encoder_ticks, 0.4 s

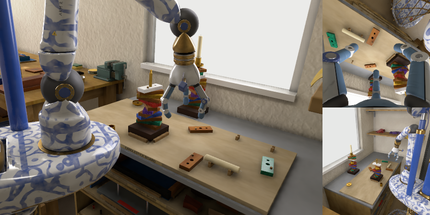R joints 5 0 -23 125 10 50 -147, 383 -136 223, 16 6 -99, -39 92 0, 92, tips 0 -55 147, 46 27 147, -47 27 146. Torso joints 576. Base. Camera -49 -721 499, 48 80 -36, 87 -49 5
2104,2043,1783,3469,2158,2614,375,92,0,-55,147,46,27,147,-47,27,146,576,0,0,2048

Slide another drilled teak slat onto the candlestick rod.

2137,2199,1815,3544,2305,2409,220,92,0,-55,147,46,27,146,-46,27,147,576,0,0,2048
